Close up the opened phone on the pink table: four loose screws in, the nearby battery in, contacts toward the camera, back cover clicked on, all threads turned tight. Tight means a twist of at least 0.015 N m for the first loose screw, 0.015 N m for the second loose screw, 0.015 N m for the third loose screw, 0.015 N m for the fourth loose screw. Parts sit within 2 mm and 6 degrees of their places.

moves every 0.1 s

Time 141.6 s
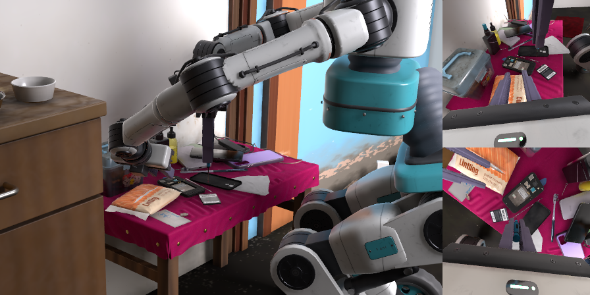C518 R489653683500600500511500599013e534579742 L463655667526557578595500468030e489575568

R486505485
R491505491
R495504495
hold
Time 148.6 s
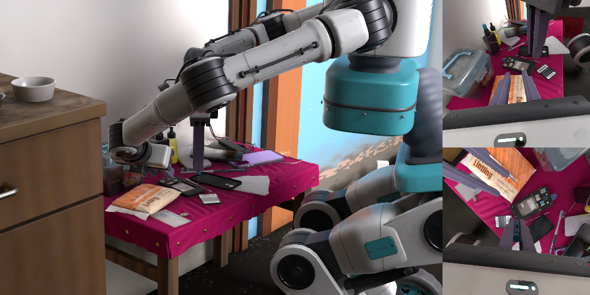C518 R484657679500600500494500600013e531579736 L464655667526557578595500468030e489575568

R500506500
R500506500500505500500
R500504501500525500500
R500504501499547500500
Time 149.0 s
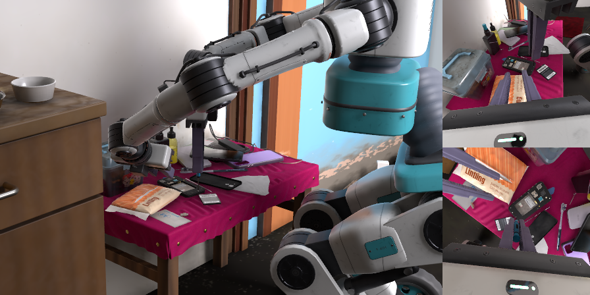C518 R484658679500600500520500598013e532581736 L464655667526557578595500468030e489575568

R500504501500558500500e505509500
R501504501500560500500
R501504501500560501500
R501504501500560500500
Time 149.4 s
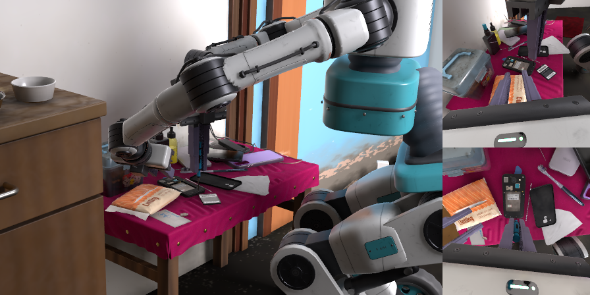C518 R484658679500600500589500546013e534585735 L464655667526557578595500468030e489575568

R501504501500559500500
R501504500500559500500
R501504500500560500500
R501504500500560500500
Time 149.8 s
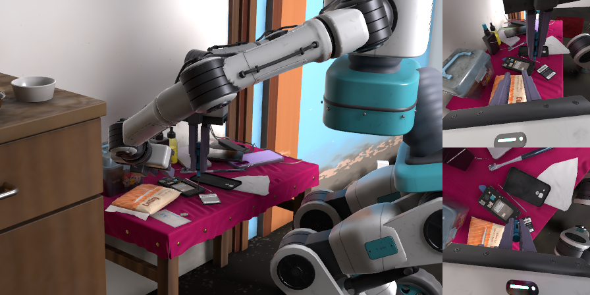C518 R484658679500600500591500459013e537591733 L464655667526557578595500468030e489575568

R501504500500560500500e507513495
R501504500499560500500
R501504500499560500500
R501504500500560500500
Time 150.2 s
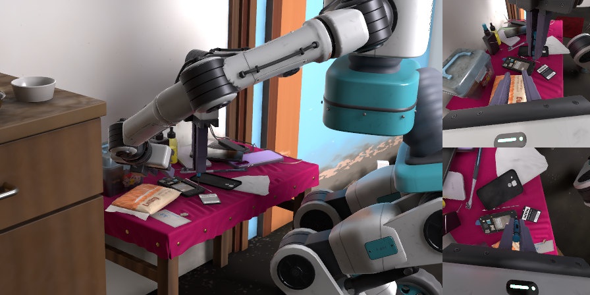C518 R485658679499600500525500403013e539597730 L464655667526557578595500468030e489575568

R500504500500560500500
R500504500500560500500
R500504500499560500500
R500504500499560500500e509513488
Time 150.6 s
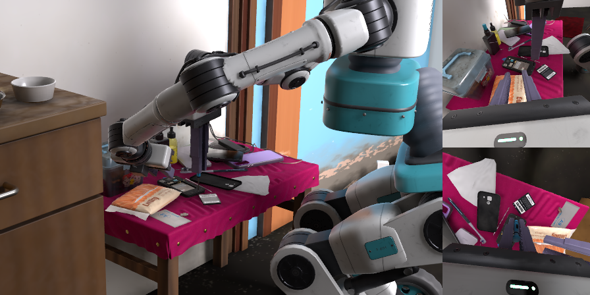C518 R484658679500600500440500420013e543603724 L464655667526557578595500468030e489575568

R500504500500560500500
R500504500500560500500
R500504501500560500500
R500503501499552500500
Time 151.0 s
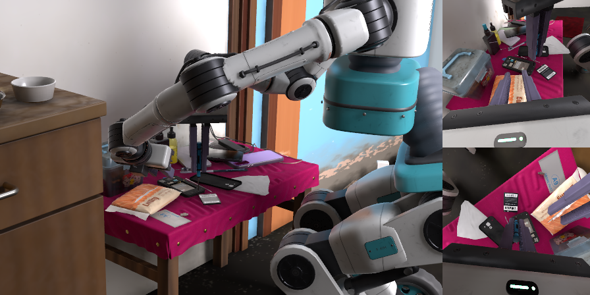C518 R484658678500600500400500495013e546608717 L464655667526557578595500468030e489575568

R501499501500510500500
R501495500500466500500e493491514
R500494500500446500500e489486521
R501497501500442500500e491486519
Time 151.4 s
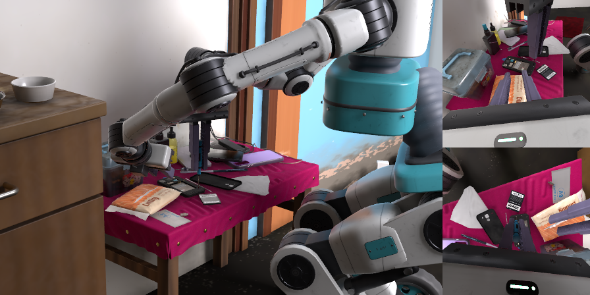C518 R485656679500600500414500449013e545606720 L464655667526557578595500468030e489575568

R500499501500441500500
R500499501500441499500
R500500501500441499500
R500500500499441500500
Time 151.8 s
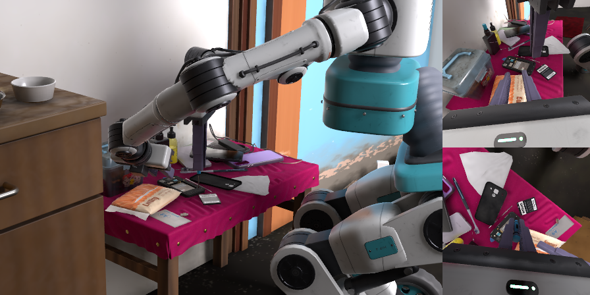C518 R485656679500600500487500401013e541600727 L463655667526557578595500468030e489575568

R500500500500441500500
R500500501500442500500
R499500501500442500500
R499500501500441500500e492484510
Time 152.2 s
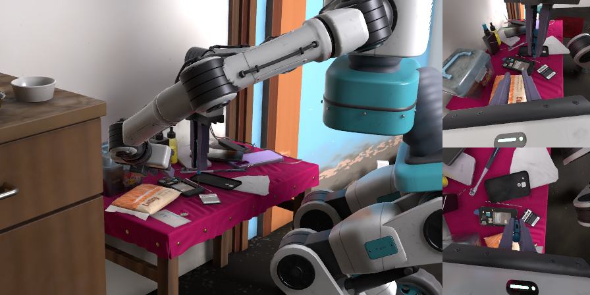C518 R485656679500600500569500427013e539595731 L464655667526557578595500468030e489575568

R500500500500441500500
R500500500500441500500
R499500500500441500500
R499499500500441500500
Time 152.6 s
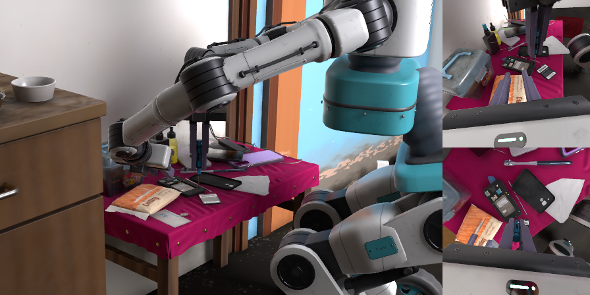C518 R484656679500600500600500509013e535588734 L464655667526557578595500468030e489575568

R499499500500441500500
R499500499500441500500
R500500499500441500500
R500500499500441500500
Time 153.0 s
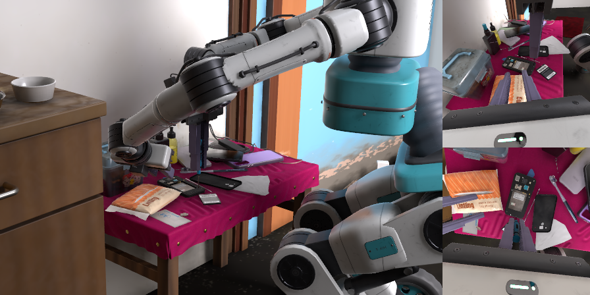C518 R484656679500600500555500584013e533583736 L464655667526557578595500468030e489575568

R500500500500442500500
R499500499500446500500e495488502
R500500500500466500500
R500500500499488500500
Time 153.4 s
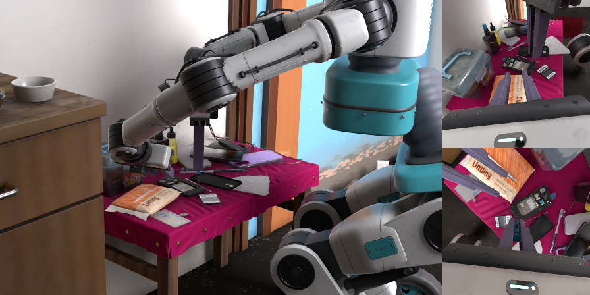C518 R484656679500600500495500600013e531579736 L464655667526557578595500468030e489576568

hold
R500500500500500500500
hold
R500502500
R499504500
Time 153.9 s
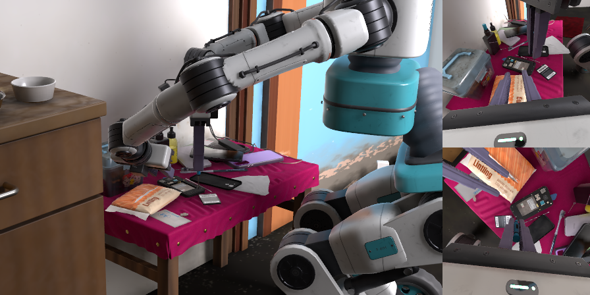C518 R484657679500600500494500600013e532579737 L464655667526557578595500468030e489575568

R499506500
R500505500500504500500
R500503500500525500500
R501504500500547500500
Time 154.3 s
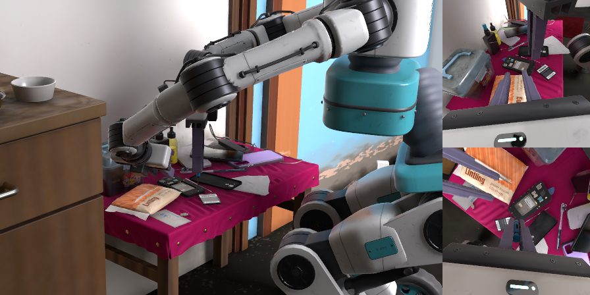C518 R484658679500600500520500598013e532581736 L464655667526557578595500468030e489575568

R501504500500557500500
R501503501500560500500
R501503500500560500500
R501503500500560500500e506511498
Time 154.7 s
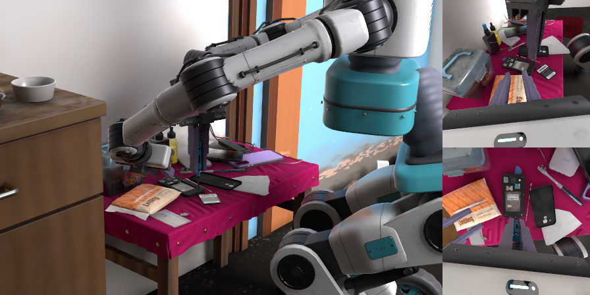C518 R484658679500600501589500546013e534586735 L464655667526557578595500468030e489576568

R501503500500560500500
R501503500500559500500
R501503500500559501500
R501503500500560501500
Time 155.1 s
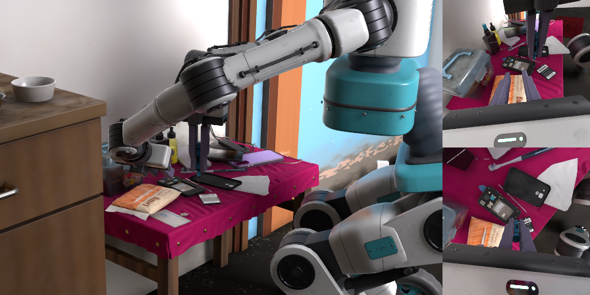C518 R484658679500600501592501460013e536591733 L464655667526557578595500468030e489575568

R501503500499560500500
R500503500499560500500
R500503499500560500500e507513492
R500503499500560500500
